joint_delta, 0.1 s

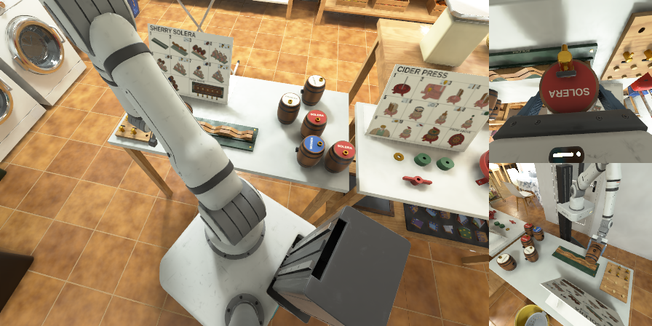R joints 12 43 123 72 -34 -21, 533 -225 137, 25 -59 -77, 93 38 1, 98. Torso joints 600. Base. Head -55 61. Camera -38 96 833, 28 -40 -87, -82 -57 0

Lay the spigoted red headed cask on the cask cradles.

R500509496484483514490 B500500500
